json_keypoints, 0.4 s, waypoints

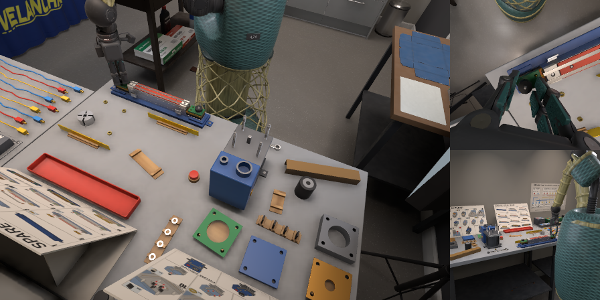R 367 -548 71, 0 -1 -100, 97 23 0, 33. Base. Camera 1212 -364 668, -60 18 -78, 19 98 8
{"arm": {"points": [366.9, -546.8, 191.2, 340.8, -553.9, 71.3, 392.6, -541.9, 71.1]}, "base": [0.0, 0.0, 0.000]}

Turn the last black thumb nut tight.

{"arm": {"points": [366.8, -547.3, 191.7, 356.9, -550.6, 71.7, 376.5, -546.1, 71.7]}, "base": [-0.1, 0.0, 0.000]}
